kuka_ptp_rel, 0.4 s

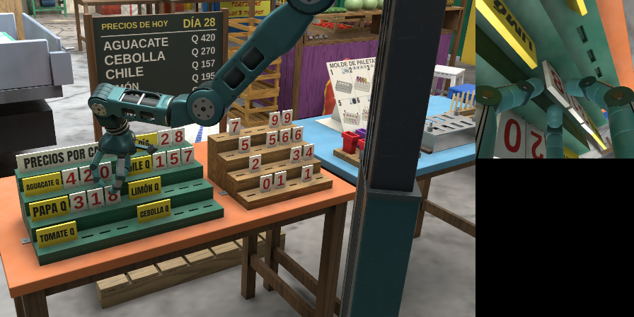R joints 4 33 61 -26 -98 -74, 571 -52 121, 15 20 -97, 35 90 25, 28, tips 0 -23 153, 19 11 152, -19 11 152. Torso joints 808. Base. Camera 60 1063 709, 14 -91 -39, -99 -16 2

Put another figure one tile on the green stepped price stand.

PTP_REL {A1 4.40, A2 -7.65, A3 20.66, A4 -1.47, A5 -9.70, A6 -9.97}
GRIP(28.3)
SET_thumb({thumb_x 0.0, thumb_y 0.9, thumb_z -0.1})
SET_middle({middle_x 0.9, middle_y -0.5, middle_z 0.0})
